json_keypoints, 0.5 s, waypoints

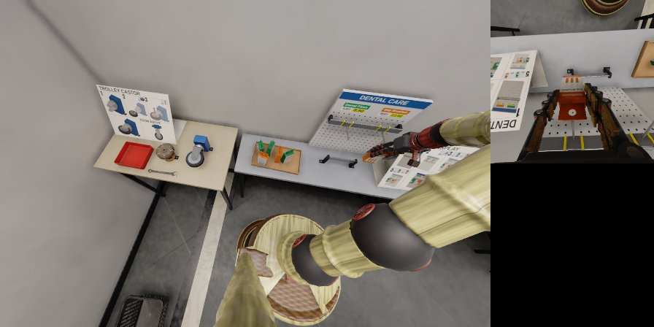R 543 -353 256, 27 1 -96, -2 100 0, 55. Base. Camera 37 200 942, 42 9 -90, 21 -98 0
{"arm": {"points": [511.0, -354.6, 371.3, 543.7, -390.9, 255.5, 542.1, -316.1, 255.8]}, "base": [0.0, 0.0, 0.000]}

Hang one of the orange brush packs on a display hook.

{"arm": {"points": [550.2, -353.4, 371.1, 583.9, -390.2, 256.0, 582.3, -316.9, 255.4]}, "base": [-0.1, 0.1, 0.000]}
